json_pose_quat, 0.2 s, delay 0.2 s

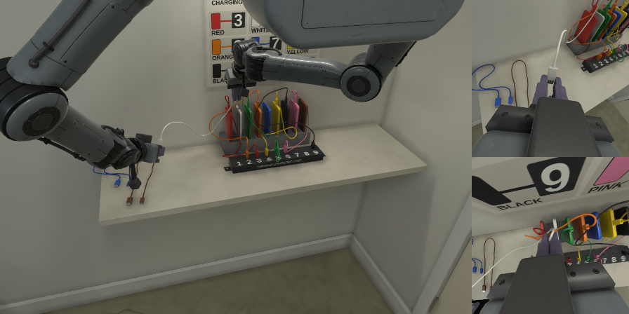R 543 21 1005, 50 0 -87, 0 -100 0, 6. L 375 313 932, 73 -46 -51, -55 -83 -3, 15. Base. Camera -553 337 1514, 80 -23 -56, -27 -96 1
{"right": {"position": [0.543, 0.021, 1.005], "rotation": [0.001, 0.966, 0.002, 0.258], "gripper": 0.006}, "left": {"position": [0.375, 0.313, 0.932], "rotation": [0.129, 0.830, -0.258, 0.478], "gripper": 0.015}, "base": [0.000, 0.000, 0.000]}

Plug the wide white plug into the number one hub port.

{"right": {"position": [0.546, 0.021, 1.004], "rotation": [0.000, 0.966, 0.000, 0.257], "gripper": 0.000}, "left": {"position": [0.391, 0.310, 0.960], "rotation": [0.160, 0.754, -0.217, 0.600], "gripper": 0.000}}
